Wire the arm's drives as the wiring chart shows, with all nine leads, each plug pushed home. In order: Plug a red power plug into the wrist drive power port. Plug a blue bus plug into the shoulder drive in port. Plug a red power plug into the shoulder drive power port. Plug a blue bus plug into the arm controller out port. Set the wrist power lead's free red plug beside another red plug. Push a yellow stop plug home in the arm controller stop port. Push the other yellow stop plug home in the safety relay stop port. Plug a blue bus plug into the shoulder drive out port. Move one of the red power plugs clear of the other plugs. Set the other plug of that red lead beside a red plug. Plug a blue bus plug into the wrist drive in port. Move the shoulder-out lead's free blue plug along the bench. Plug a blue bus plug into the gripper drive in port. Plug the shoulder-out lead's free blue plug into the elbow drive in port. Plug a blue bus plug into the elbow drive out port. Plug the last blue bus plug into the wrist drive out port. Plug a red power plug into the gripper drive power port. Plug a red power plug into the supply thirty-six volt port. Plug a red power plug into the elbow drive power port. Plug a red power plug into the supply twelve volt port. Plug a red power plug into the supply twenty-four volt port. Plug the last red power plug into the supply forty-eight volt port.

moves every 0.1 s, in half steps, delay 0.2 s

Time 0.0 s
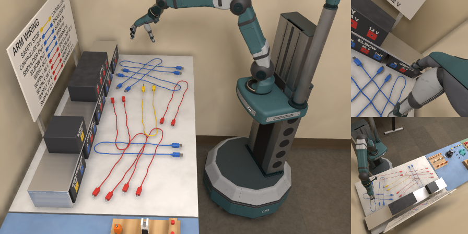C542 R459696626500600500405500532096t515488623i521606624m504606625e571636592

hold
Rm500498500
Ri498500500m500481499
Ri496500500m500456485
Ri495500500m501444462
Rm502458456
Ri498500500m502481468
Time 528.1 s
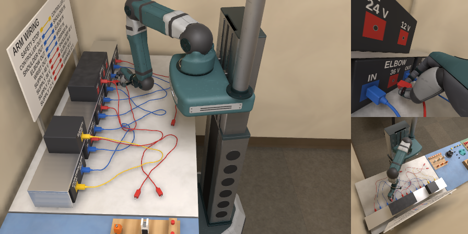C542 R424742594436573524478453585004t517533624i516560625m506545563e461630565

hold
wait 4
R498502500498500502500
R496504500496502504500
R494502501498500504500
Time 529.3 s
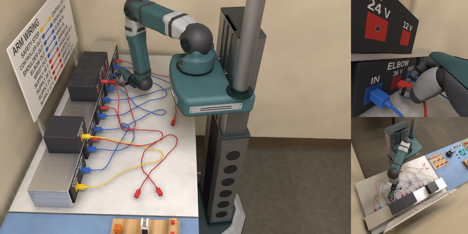C542 R422742594434572523479454586004t517533624i516560625m506545563e461631565

R492502503t501517494i503482493
R492504503500500500500t502521492i504479491
R494504503t503524491i505476490
Rt503527489i505474488
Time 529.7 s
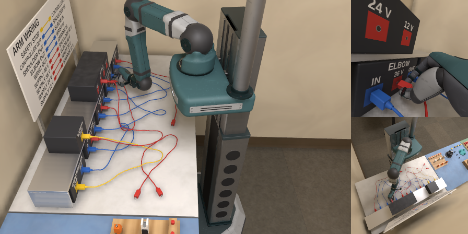C542 R422742595434572522479454586004t516534624i516559625m506545563e460631564

Rt504530487i506471486
R496502500t504531486i506470485
hold
hold
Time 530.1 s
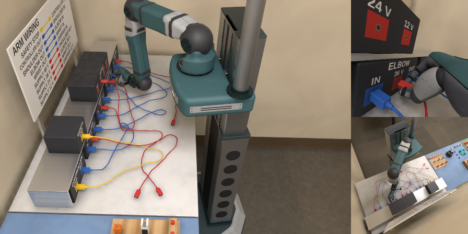C542 R422742595434572522479454586003t516534624i516559625m506545563e460631564

R492504495500498500500
R485508489498496500500
R481508490
R479506492500496500500
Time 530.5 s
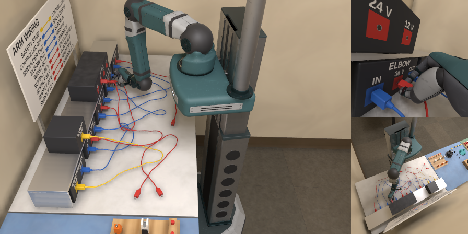C542 R421743594434572522479454586003t516535624i516560625m506545563e460632564

R477506494500496500500
R473506494
R471508495
R473506492500496500500
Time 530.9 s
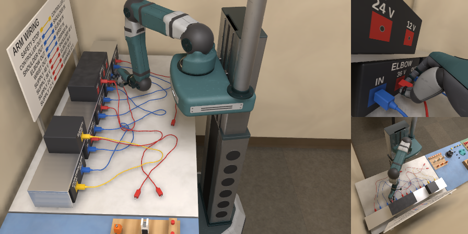C542 R420743594433571521478454586002t516536623i515561625m506545563e460632564

R473506492
R475506494
R484506495
R488506497500498498500
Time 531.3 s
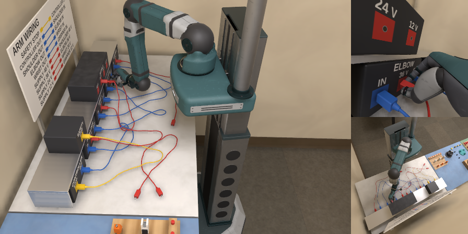C542 R419743594433571521478454586002t513537623i515562626m506545563e459632563

R492506497
R494504499500498498500
hold
R492504497500498500500
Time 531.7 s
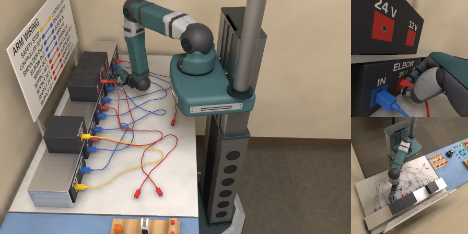C542 R419743594433572521478454586002t514536623i515562626m506545563e459632563

hold
R492504499
R498500500500500500500 B500500500
hold
hold
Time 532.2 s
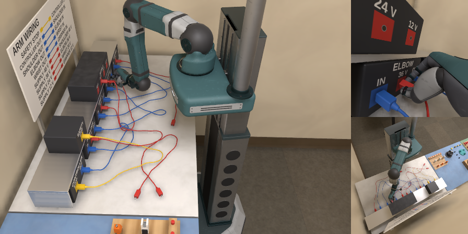C542 R419743594433571521478454586002t515536623i515562626m506545563e459632563

hold
R500500500500500500500t503529487i506467484
hold
hold
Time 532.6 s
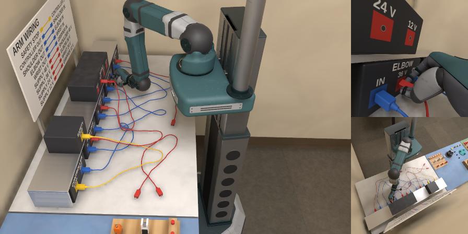C542 R420743594433571521478454586002t515536623i515561626m506545563e460632564

hold
Rt502528487i505469485
Rt501514495i502485495
Rt500499500i500501500
Rt500498500i500502500
Rt500496500i500504500
Rt500491500i500508499m500499503
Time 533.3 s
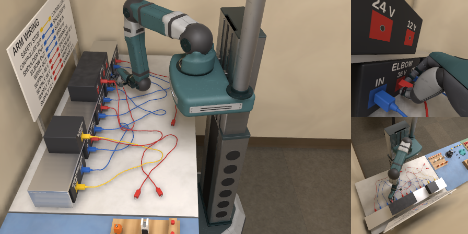C542 R420743594433571522479454586005t515534624i516562626m506545563e460632564

Rt500490500i499508499
Rt500493501i499504500m500498507
Rt500498500m500499507
R510498497m500500506
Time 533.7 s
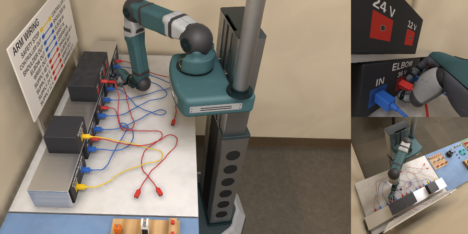C542 R420743594433571522479454586017t515525624i516570625m506544566e460632564

R528496496500504498500t500501500i500499500m500500502
R544480496500506500500m500500502
R550458498500508500500m500500502
R540444499500506500500
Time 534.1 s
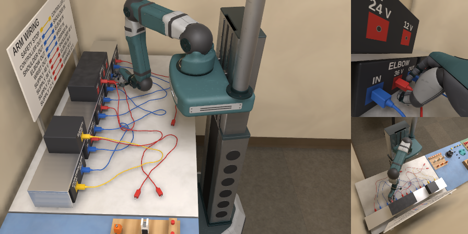C542 R423742594434572523480454587017t515524624i515570626m507543572e460631564

R524438498500504500500
R510444499
R504452500
R500468500
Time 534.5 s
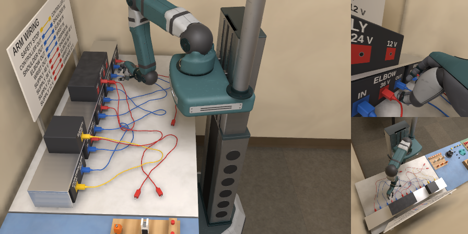C542 R431730593435572525483454587017t515525624i515570626m507543574e464621566

hold
hold
hold
R500500500
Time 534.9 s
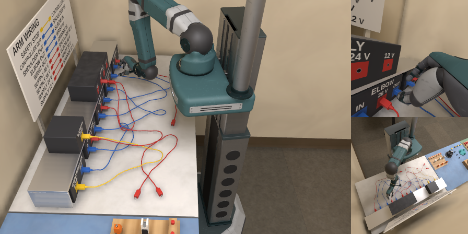C542 R431724593435572525483454587017t515525624i515570626m507543574e465614566

B499500501
B494500502
B484500504
B472500507
B461500510
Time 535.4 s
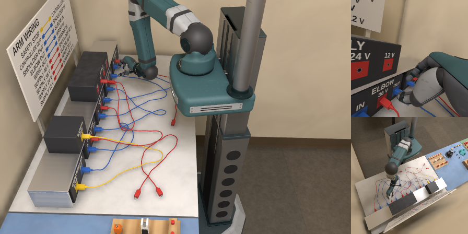C542 R431725593435572525483454587017t515525624i515570626m507543574e465614565

B452499512
B444499514
B438499515
B434499516
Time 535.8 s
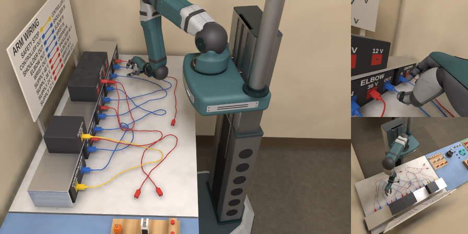C542 R444725593434572523481454587017t515525624i515570626m507543574e479614566

B433499517
B433499517
B435499516
B438499515
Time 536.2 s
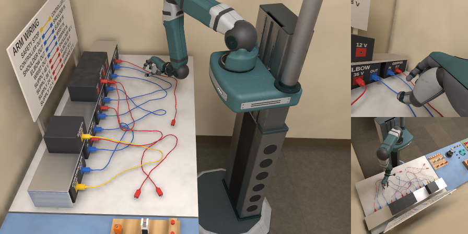C542 R467724593433572520477454586017t515525624i515570626m507543574e503614568

B444499514
B451499512
B460500509
B471500506
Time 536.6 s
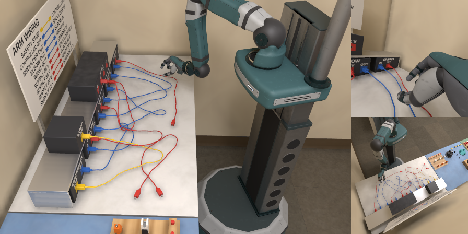C542 R489724594432572517473454585017t515525624i515570626m507543574e526614570

B482500505
hold
hold
hold
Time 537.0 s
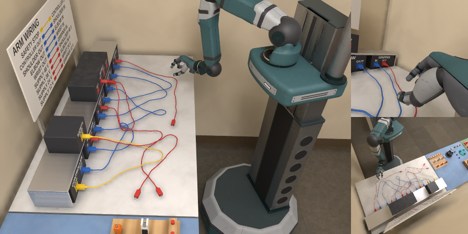C542 R501724595432572516471454584017t515525624i515570626m507543574e538614572

hold
hold
R500502472496494492500
R498506442495488484500
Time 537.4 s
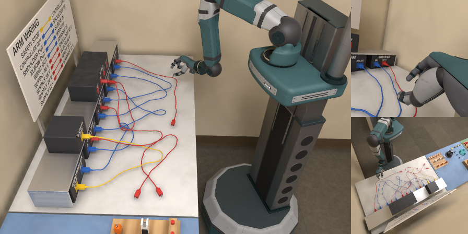C542 R500725595432572516471454584017t515525624i515570626m507543574e538614572

R497510420493482478500
R496510408491478475500
R496512402492476473500
R494512401492474473500
